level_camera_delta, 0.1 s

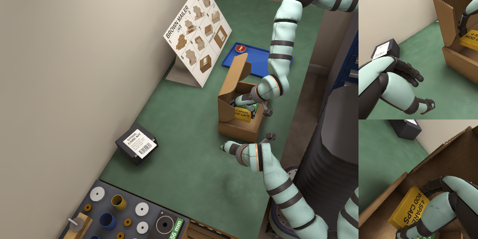R 118 898 653, 0 100 0, -93 0 38, 70, tips 13 0 105, 17 82 105, 3 83 105. L 76 875 481, 18 94 30, 87 0 -50, 36, tips 12 -15 105, 18 -63 105, 3 -63 105. Base. Camera 996, -11 81 58, 99 13 0

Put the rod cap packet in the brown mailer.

R500512501500500500485t500512501i500492501m500497500 L500500500500500500499t500500500i500500500m500500500 B500500500
